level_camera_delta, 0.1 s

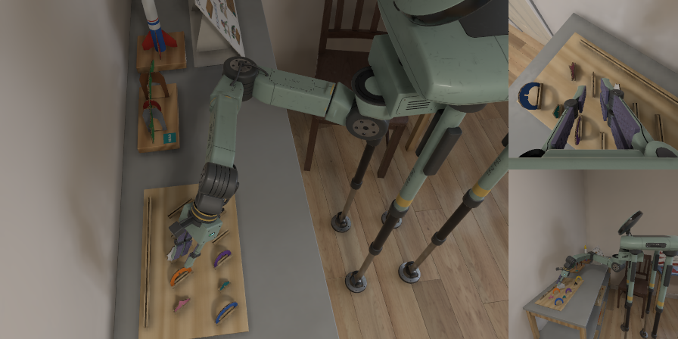R -190 949 370, -39 85 -35, -66 0 75, 24. Base. Camera 1065, -2 84 55, 100 2 0

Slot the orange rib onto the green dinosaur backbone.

R500503500 B500500500
